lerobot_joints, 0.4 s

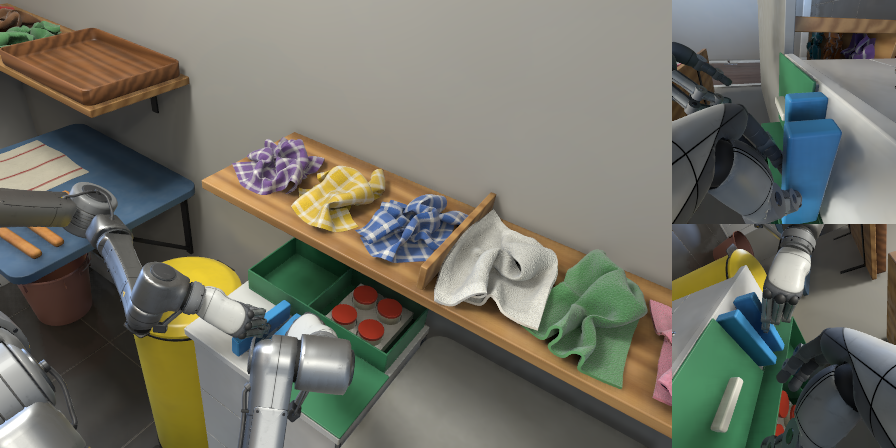R joints 7 49 12 135 76 -79 -54, 534 -345 874, 57 -3 -82, 14 99 6, 59, tips 12 13 134, 25 88 135, 6 88 136, -11 43 71. L joints 58 22 -87 114 -7 -62 18, 546 -154 797, 80 -3 -59, -2 100 -7, 7, tips 16 -34 134, 19 -66 135, 7 -48 68, -11 -46 61. Torso joints 601. Base. Camera 57 -743 1637, 62 51 -60, 68 -73 7
{"right_j1.pos": 7.1, "right_j2.pos": 48.8, "right_j3.pos": 11.6, "right_j4.pos": 134.5, "right_j5.pos": 76.2, "right_j6.pos": -79.0, "right_j7.pos": -54.2, "right_grip.pos": 57, "right_thumb_x.pos": 12.4, "right_thumb_y.pos": 13.2, "right_thumb_z.pos": 134.2, "right_index_x.pos": 25.3, "right_index_y.pos": 88.2, "right_index_z.pos": 135.3, "right_middle_x.pos": 6.3, "right_middle_y.pos": 88.4, "right_middle_z.pos": 135.6, "right_ring_x.pos": -10.6, "right_ring_y.pos": 43.3, "right_ring_z.pos": 71.0, "left_j1.pos": 58.3, "left_j2.pos": 22.2, "left_j3.pos": -86.8, "left_j4.pos": 114.2, "left_j5.pos": -7.1, "left_j6.pos": -62.3, "left_j7.pos": 18.2, "left_grip.pos": 7, "left_thumb_x.pos": 15.8, "left_thumb_y.pos": -34.0, "left_thumb_z.pos": 134.2, "left_index_x.pos": 18.5, "left_index_y.pos": -65.8, "left_index_z.pos": 135.4, "left_middle_x.pos": 7.1, "left_middle_y.pos": -48.1, "left_middle_z.pos": 68.2, "left_ring_x.pos": -11.0, "left_ring_y.pos": -45.9, "left_ring_z.pos": 60.5, "t1.pos": 600.6, "forward.pos": 0.0, "left.pos": 0.0, "turn_left.pos": 0.0}

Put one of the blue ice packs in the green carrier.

{"right_j1.pos": 7.1, "right_j2.pos": 48.8, "right_j3.pos": 11.6, "right_j4.pos": 134.6, "right_j5.pos": 76.2, "right_j6.pos": -79.0, "right_j7.pos": -54.2, "right_grip.pos": 57, "right_thumb_x.pos": 12.3, "right_thumb_y.pos": 13.4, "right_thumb_z.pos": 134.2, "right_index_x.pos": 25.2, "right_index_y.pos": 88.3, "right_index_z.pos": 135.4, "right_middle_x.pos": 6.3, "right_middle_y.pos": 88.6, "right_middle_z.pos": 135.6, "right_ring_x.pos": -10.6, "right_ring_y.pos": 43.5, "right_ring_z.pos": 70.8, "left_j1.pos": 62.0, "left_j2.pos": 23.0, "left_j3.pos": -85.1, "left_j4.pos": 118.1, "left_j5.pos": -2.6, "left_j6.pos": -65.6, "left_j7.pos": 17.7, "left_grip.pos": 0, "left_thumb_x.pos": 19.3, "left_thumb_y.pos": -60.0, "left_thumb_z.pos": 124.2, "left_index_x.pos": 20.9, "left_index_y.pos": -42.1, "left_index_z.pos": 125.5, "left_middle_x.pos": 7.1, "left_middle_y.pos": -47.6, "left_middle_z.pos": 68.5, "left_ring_x.pos": -11.0, "left_ring_y.pos": -46.3, "left_ring_z.pos": 60.2, "t1.pos": 600.6, "forward.pos": 0.0, "left.pos": 0.0, "turn_left.pos": 0.0}
